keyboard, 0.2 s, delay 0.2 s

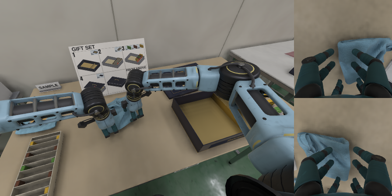R -76 494 369, -16 98 11, 56 18 -81, 48, tips 18 -32 131, 19 32 131, -19 32 131, -19 -32 131. L -167 496 296, -2 98 19, -44 -18 88, 41, tips 19 29 131, 19 -29 131, -19 -28 132, -19 29 131. Base. Head -17 46. Camera 553, 0 72 69, 100 0 0

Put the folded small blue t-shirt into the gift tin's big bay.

R> f8 x1 L> f7
